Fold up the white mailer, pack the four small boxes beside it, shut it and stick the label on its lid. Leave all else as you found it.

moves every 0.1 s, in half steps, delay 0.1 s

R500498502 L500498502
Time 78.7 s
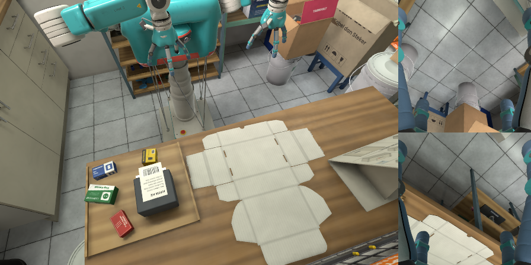C558 R472615402500600501597500522126t500427623i572500623m500572623r428500623e402574389 L566615423500600499402500479126t500573623i573500623m500427623r427500623e608576480

L498498502
L492498501501498504500
L482500503502494510500
L472502503503488516500
L462502504503484520500
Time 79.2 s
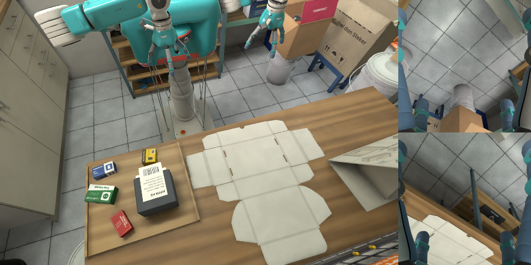C558 R472615402500600501598500522126t500427623i572500623m500572623r428500623e402574389 L563615423495600500403495476126t500573623i573500623m500427623r427500623e608576479

L450500506505478528500
L440498506510472533500e498494502
L430494508513468538500
L422486507517462544500
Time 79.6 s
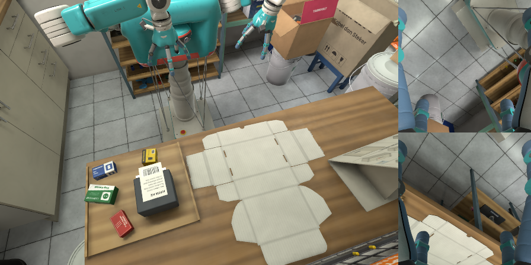C558 R472615402500600501597500522126t500427623i572500623m500572623r428500623e402574389 L552615423474596502412477458126t500573623i573500623m500427623r427500623e608576479

L418480506524454549500
L415470502533448551500e500500498
L414460496542442554500e498496498
L417448490548438557500e497498496
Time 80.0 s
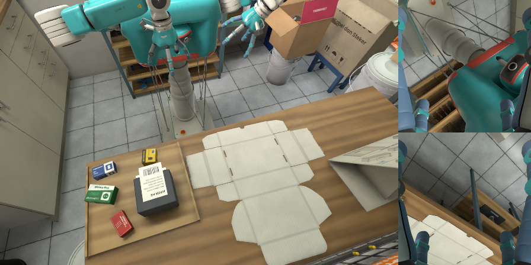C558 R472615402500600501597500522126t500427623i572500623m500572623r428500623e402574389 L533610423439579504445461426126t500573623i573500623m500427623r427500623e608576479

L424440480559434559500e500500498
L436434466569430561500e502502500
L449432452579428562500e499502496
L465436439588426562500e499502496
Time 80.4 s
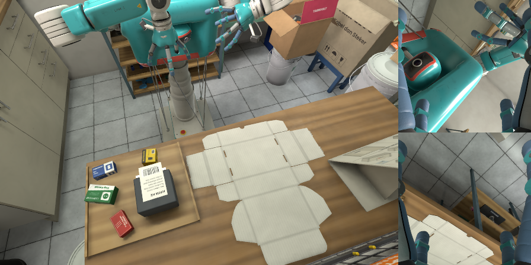C558 R472615402500600501597500522126t500427623i572500623m500572623r428500623e402574389 L517596417410544493503491400126t500573623i573500623m500427623r427500623e608576478

L485444425596424565500e500502498
L506460414605424568500e502502500
L525482409607426567500e499502496
L539504406607424567500e499502494
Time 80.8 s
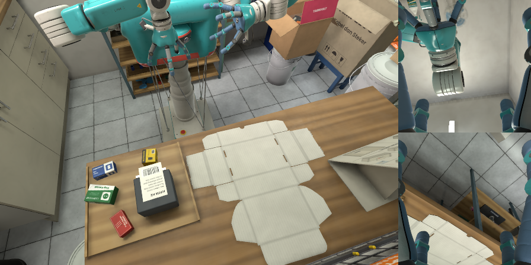C558 R472615402500600501598500522126t500427623i572500623m500572623r428500623e402574389 L515586399409512461536568436126t500573623i573500623m500427623r427500623e608576477

L552522410597426561500
L557540417583428549500
L555550430566434529500e494500479
L548556445552444507500e489492473
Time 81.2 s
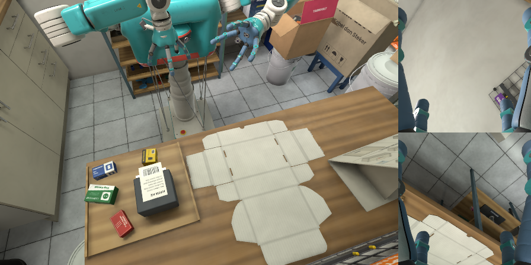C558 R472615402500600501598500522126t500427623i572500623m500572623r428500623e402574389 L527592379435516426513599510126t500573623i573500623m500427623r427500623e607576475

L540558461545454488500e486492468
L533560478540464475500e486494464
L526564498541474469500e486494464
L521564517545482468500e484492466
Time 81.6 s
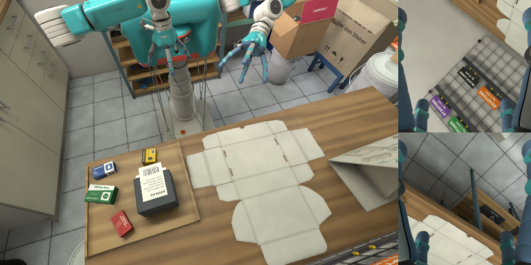C558 R472615402500600501598500522126t500427623i572500623m500572623r428500623e403574389 L536606372463546420512588545126t500573623i573500623m500427623r427500623e605575469

L515562532547488468500e483490468
L512556545549496467500e483494468
L507548554550502469500e483494470
L504540560548506474500e483494472
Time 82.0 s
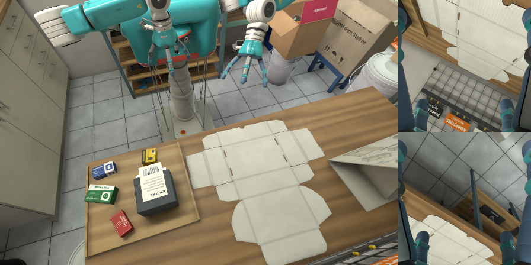C558 R472615402500600501597500522126t500427623i572500623m500572623r428500623e402574389 L540621379482578441526562574126t500573623i573500623m500427623r427500623e602573462

L501528565545510476500e484494476
L499520565543514479500e486496478
L500514561539516481500
L499506555536514486500
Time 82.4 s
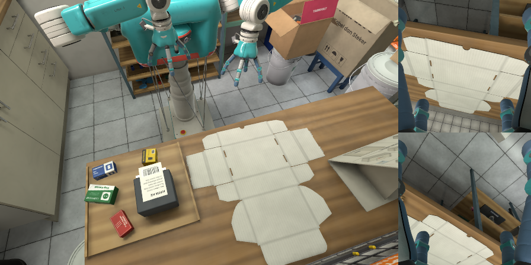C558 R472615402500600501597500522126t500427623i572500623m500572623r428500623e403574389 L540628395493596474542526587126t500573623i573500623m500427623r427500623e598572456

L498502551533514488500
L499498545527512489500
L500496535521510492500
L500496526515508495500
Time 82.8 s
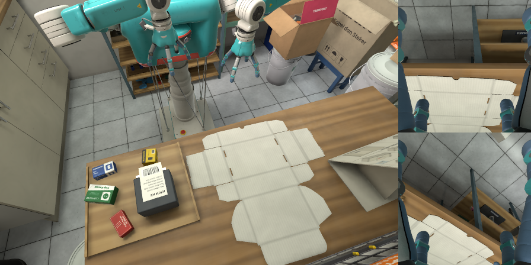C558 R472615402500600501597500522126t500427623i572500623m500572623r428500623e402574389 L539629404498600493551506586126t500573623i573500623m500427623r427500623e596571453

L499496518510506496500
hold
L499498504502500500500
L500498502
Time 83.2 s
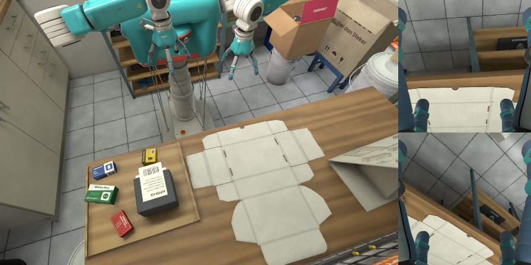C558 R472615402500600501598500522126t500427623i572500623m500572623r428500623e402574389 L539629407500600500554500584126t500573623i573500623m500427623r427500623e595570452

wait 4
L500496502
L498494502
hold
hold
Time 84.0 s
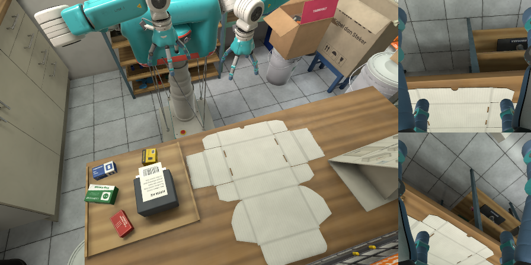C558 R472615402500600501598500522126t500427623i572500623m500572623r428500623e402574389 L539628407500600500554500584126t500573623i573500623m500427623r427500623e595570452

L500498502
hold
B500500506
B500500517
B500500532
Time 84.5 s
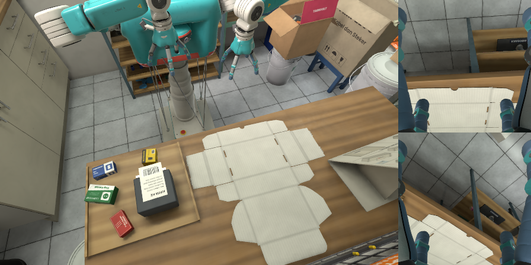C558 R473615402500600501597500524126t500427623i572500623m500572623r428500623e404574387 L540628408500600500552500585126t500573623i573500623m500427623r427500623e596570455

R501496504 B500501544
B500503553
L502498500 B500504560
R502498500 L502498502 B500506568
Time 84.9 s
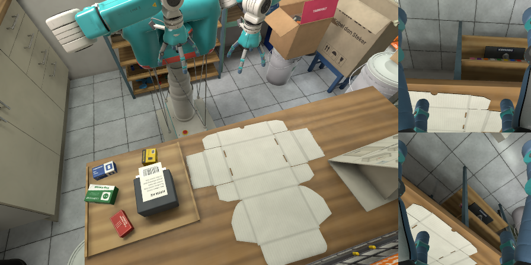C558 R484615404500600501592500538126t500427623i572500623m500572623r428500623e418574379 L550628420500600500539500592126t500573623i573500623m500427623r427500623e598570474

B500508572
B500511574
B500513574
B501516573
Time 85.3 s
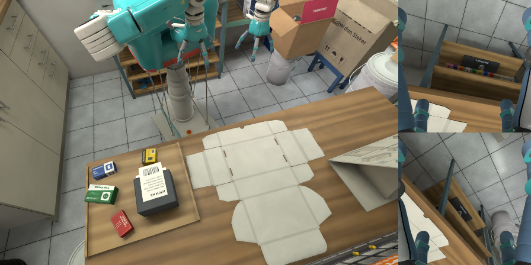C558 R501615409500600501582500558126t500427623i572500623m500572623r428500623e442574370 L561628440500600500517500598126t500573623i573500623m500427623r427500623e596570503

B502518569
L502498500 B502521562
B503523554
B504525547
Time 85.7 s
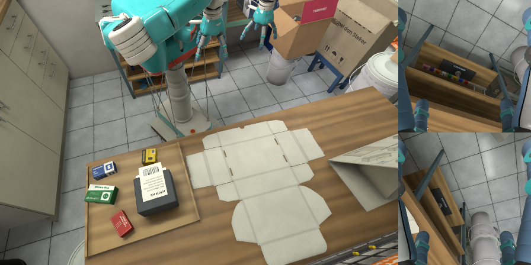C558 R512615415500600501571500571126t500427623i572500623m500572623r428500623e459574367 L567628456500600500500500600126t500573623i573500623m500427623r427500623e591570521

B504527534
B503528518
B503529508
B508530505
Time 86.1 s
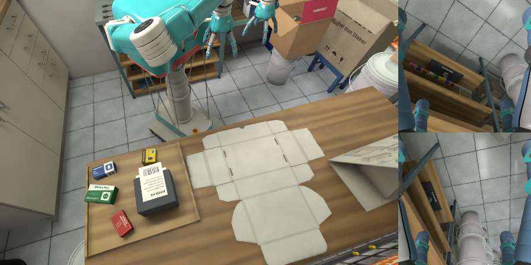C558 R519615419500600501564500577126t500427623i572500623m500572623r428500623e473574366 L570628464500600500491500600126t500573623i573500623m500427623r427500623e586570535

L498498502 B519530501
L504500497 B533530488
R505502491 L505502491 B545529482
B554528479
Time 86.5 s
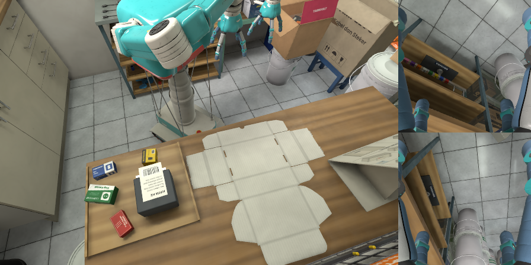C558 R532615413500600501560500580126t500427623i572500623m500572623r428500623e487574359 L580628461500600500487500599126t500573623i573500623m500427623r427500623e594570532

B559527478
B560526478
B556525477
B549524477
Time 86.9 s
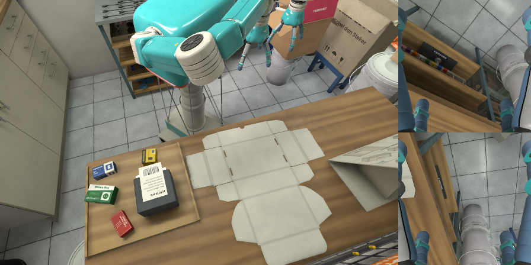C558 R549615400500600501560500580126t500427623i572500623m500572623r428500623e502574347 L597628448500600500486500599126t500573623i573500623m500427623r427500623e608570521

B537524477
L494494503 B523524477
B511524474
B504524465
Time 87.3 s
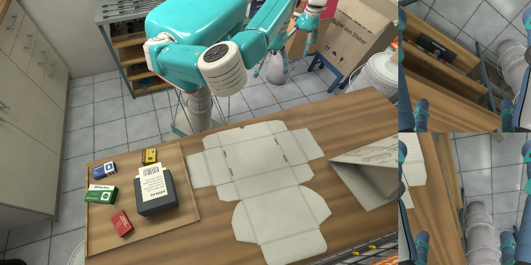C558 R558615392499600501562500578126t500427623i572500623m500572623r428500623e512574338 L607628439500600500489500599126t500573623i573500623m500427623r427500623e622570509

B502522465
B502521465
R500498502 L502500502 B501520452
B501518443
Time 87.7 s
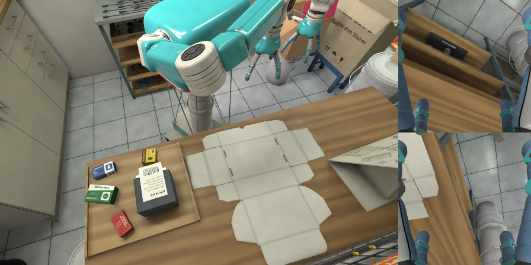C558 R551615387500600501570500572126t500427623i572500623m500572623r428500623e502574338 L605628428500600500499500600126t500573623i573500623m500427623r427500623e626570499

B501516440
L502498500 B502514432
R500498498 L498498498500502500500 B502512427
B502510427
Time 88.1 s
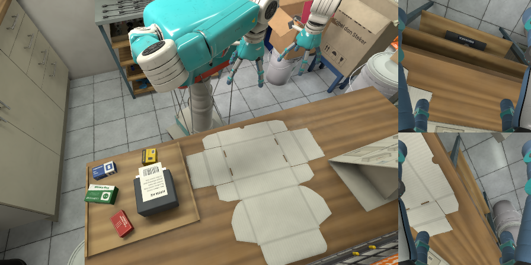C558 R537615381500600501582500557126t500427623i572500623m500572623r428500623e481574342 L598628410500600500519500598126t500573623i573500623m500427623r427500623e633570476

R498498500 B503507430
B504505434
B504503438
B503501446
